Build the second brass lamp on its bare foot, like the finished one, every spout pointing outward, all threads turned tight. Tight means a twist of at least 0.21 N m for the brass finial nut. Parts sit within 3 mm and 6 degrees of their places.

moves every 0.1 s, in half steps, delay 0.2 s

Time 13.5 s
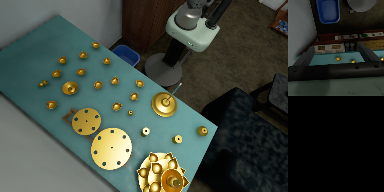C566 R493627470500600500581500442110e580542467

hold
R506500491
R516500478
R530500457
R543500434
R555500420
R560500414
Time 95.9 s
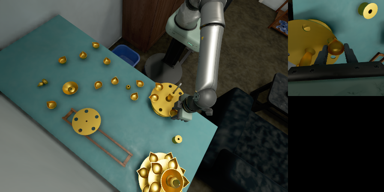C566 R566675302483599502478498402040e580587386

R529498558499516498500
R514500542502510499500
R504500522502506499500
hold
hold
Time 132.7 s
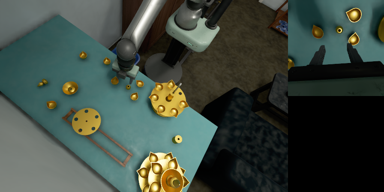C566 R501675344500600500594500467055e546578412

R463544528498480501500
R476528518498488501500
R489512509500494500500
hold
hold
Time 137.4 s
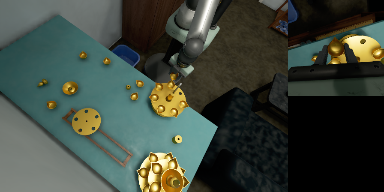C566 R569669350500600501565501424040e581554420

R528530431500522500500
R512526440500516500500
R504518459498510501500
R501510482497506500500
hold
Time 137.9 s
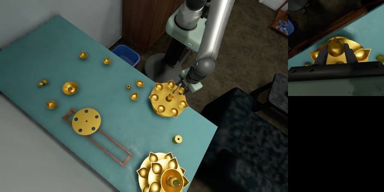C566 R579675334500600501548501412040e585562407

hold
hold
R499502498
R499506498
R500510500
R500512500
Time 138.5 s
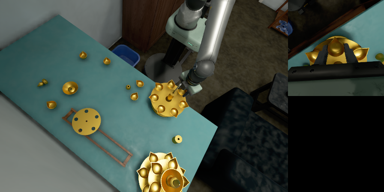C566 R579676333500600500546500411040e585564405

R500510500
R500508500
hold
hold
hold
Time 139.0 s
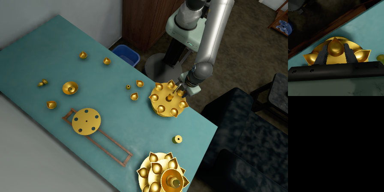C566 R579679333500600500546500411040e585565403

R500500500500500500515
hold
hold
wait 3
R500488500
R500476500
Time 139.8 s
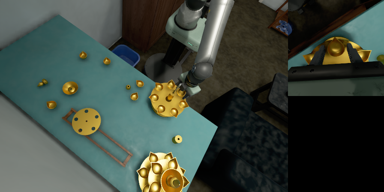C566 R579680333500600500546500411055e585565403

R499458496497498500500
R496442488494498502500
R491426472487496503500
R486418455478492504500
R479414443471490505500
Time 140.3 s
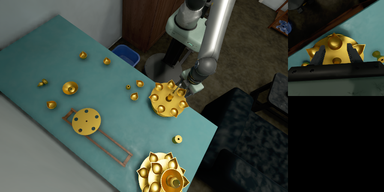C566 R578670331500600498547498412055e586561407

R477412434468488507500
R476408433466488508500
R476406435466490508500
R474406439467490510500
R472404441466488511500
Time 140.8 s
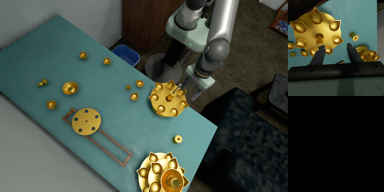C566 R573646315496596471556478420055e586556416

R472402443467488513500
R470400448468490514500
R471400449470492513500
R469400450470492513500
R466398456468492514500
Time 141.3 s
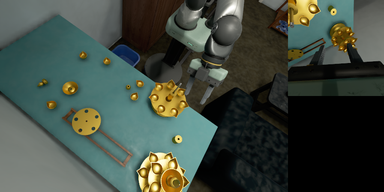C566 R565619299490581442567463436055e585553421

R467396460468494517500
R462394464469494519500
R459398466470494520500
R450406471470494523500
R439418476468494527500
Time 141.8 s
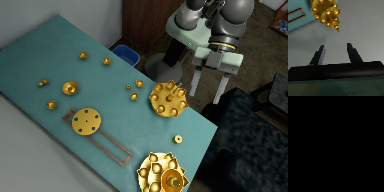C566 R556590287485559421578457453055e583552422

R421442485472496532500
R406470496476498534500
R398496508478502534500
R392510517483508533500
R393514524490512536500
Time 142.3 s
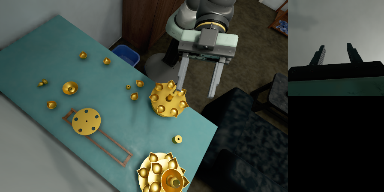C566 R537571282477531408590470467055e575554423

R395516530494514542500
R400512537501516547500
R407512536507518552500
R415514537514518557500
R421524538519518558500e530510464
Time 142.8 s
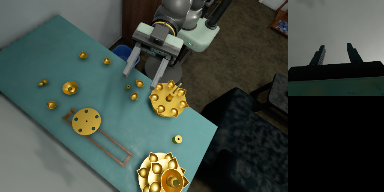C566 R507574289459510409591503459055e570556423

R428542538524516555500
R436564534528514549500
R443582531526512541500
R457594526526510531500
R464602522525506523500
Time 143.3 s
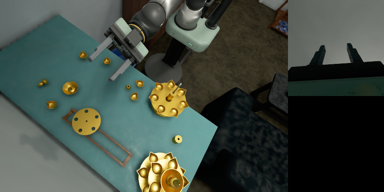C566 R485584300443501418569556454055e575559415

R467606520523504520500
R472608516522504519500
R478608514523502517500
R479608516523500517500
R479610516522500516500
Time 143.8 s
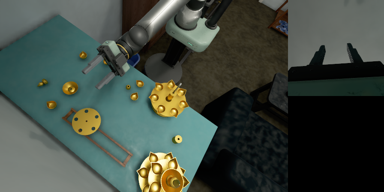C566 R475612306438506422550580467055e573568404

R483608511522500516500
R484608509522498519500
R487610510522494519500
R489610509522494519500
R492608506522492519500
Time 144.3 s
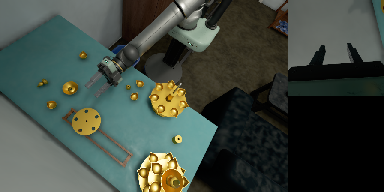C566 R470643309437512423535593486055e570582392

R497608502519490518500
R500604503519490518500
R503596500518490517500
R502570499513492513500
R500546500507494510500
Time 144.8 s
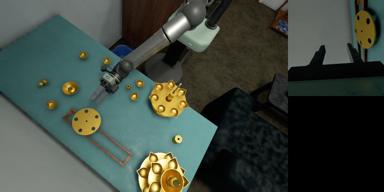C566 R468670311441516421520598506055e566603383

R501522502
hold
R500500500
hold
R502500499500500500540
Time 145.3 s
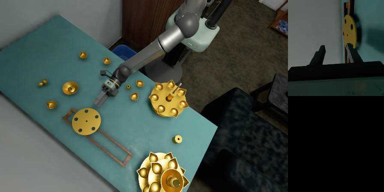C566 R469684311444518419510598515055e564612380

R500500500500500500540
R500500500500500500540
R500500500500500500519
hold
hold
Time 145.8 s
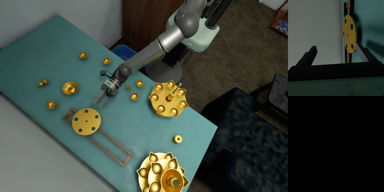C566 R469684311444518419510598515110e564612380

hold
R498504497
R494510492
R491514489
R490514487
R491510484
R492506486
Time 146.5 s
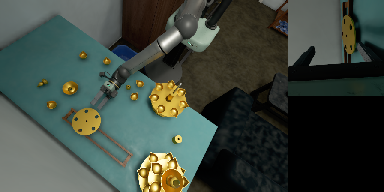C566 R468686309444518419510598515110e563614380

R491500489
R490500487
R490500487
R491500489
R491500489
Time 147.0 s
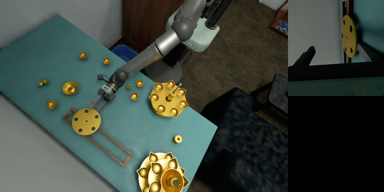C566 R465687305444518419510598515110e561618380

R493500488
R494500489
R494500492
hold
R498500497500500500500
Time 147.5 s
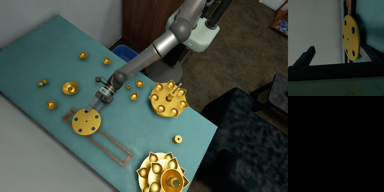C566 R463688302444518419510598515110e559620380

hold
hold
R496500495505500496460
R494502492510500493460
R494504492511500491460
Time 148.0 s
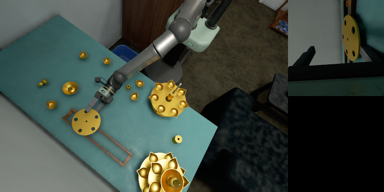C566 R463688302444519419510598516110e559620380

R496506495512500493460
R498506497514500492460
R500508497514500489467
R500504503513500490500
R501500502510500493500
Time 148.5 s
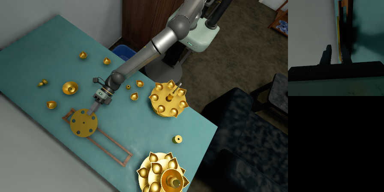C566 R462690300446532422518595527023e557618382

R501500502
hold
hold
hold
hold
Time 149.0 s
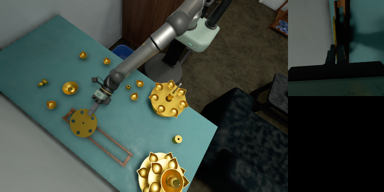C566 R461690300448540424523592532004e555615384

hold
R501502502
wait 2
R501498502
R501492502
R501484502
R498474504
R492464509498502501500
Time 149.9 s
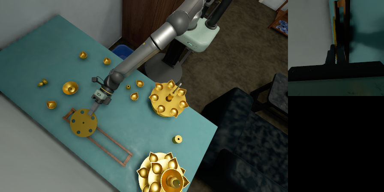C566 R462690300448541425524591533004e555614384

R483464518498504501500
R470468530498508501500
R458476544498510501500
R450482556498512501500
R440488566498514501500
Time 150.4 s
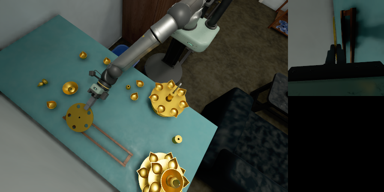C566 R457682306445542428526591533004e554607387

R435490570498516501500e481498512
R435490573498516501500e480500513
R436490571500516500500e476498518
R435490573500518500500
R436490571500516500500
